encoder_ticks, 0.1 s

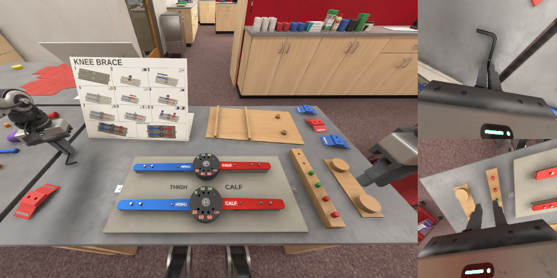R joints 88 98 -75 138 -80 99 -139, 258 -350 151, 0 0 -100, 0 100 0, 24. L joints 93 71 -111 70 -82 74 -159, 442 523 19, 0 -1 -100, -39 92 0, 4. Torso joints 335. Base. Head 0 47. Camera 120 0 427, 68 0 -73, 0 -100 0
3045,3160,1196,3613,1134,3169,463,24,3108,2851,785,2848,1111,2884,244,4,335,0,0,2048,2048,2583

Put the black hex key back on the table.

3045,3160,1196,3613,1134,3169,463,24,3096,2848,784,2843,1114,2872,242,0,335,0,0,2048,2048,2582
